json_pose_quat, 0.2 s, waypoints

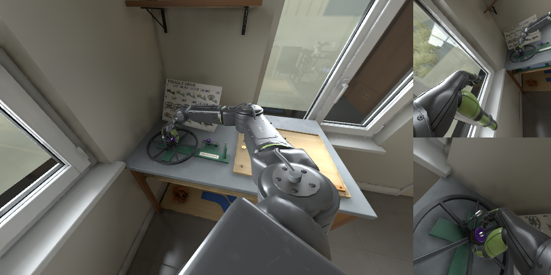R 615 -360 80, 1 -2 -100, 96 28 0, 50, tips 15 14 124, 23 79 126, 7 79 125, -10 40 66, -22 39 59. L 207 271 499, 24 -11 -97, -87 43 -26, 96, tips 15 12 123, 21 -106 124, 4 -106 125, -13 -107 122, -28 -104 102. Base. Head -48 42. Camera 77 -62 617, 50 -55 -67, -74 -67 0
{"right": {"position": [0.615, -0.360, 0.080], "rotation": [0.009, 0.598, 0.801, -0.008], "gripper": 0.050, "thumb": [0.015, 0.014, 0.124], "index": [0.023, 0.079, 0.126], "middle": [0.007, 0.079, 0.125], "ring": [-0.010, 0.040, 0.066], "little": [-0.022, 0.039, 0.059]}, "left": {"position": [0.207, 0.271, 0.499], "rotation": [0.072, -0.523, 0.842, -0.109], "gripper": 0.096, "thumb": [0.015, 0.012, 0.123], "index": [0.021, -0.106, 0.124], "middle": [0.004, -0.106, 0.125], "ring": [-0.013, -0.107, 0.122], "little": [-0.028, -0.104, 0.102]}, "base": [0.000, 0.000, 0.000], "head": [-0.836, 0.734]}

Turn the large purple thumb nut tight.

{"right": {"position": [0.615, -0.360, 0.081], "gripper": 0.041, "thumb": [0.015, 0.019, 0.124], "index": [0.023, 0.074, 0.126], "middle": [0.007, 0.074, 0.125], "ring": [-0.010, 0.041, 0.066], "little": [-0.021, 0.039, 0.058]}}
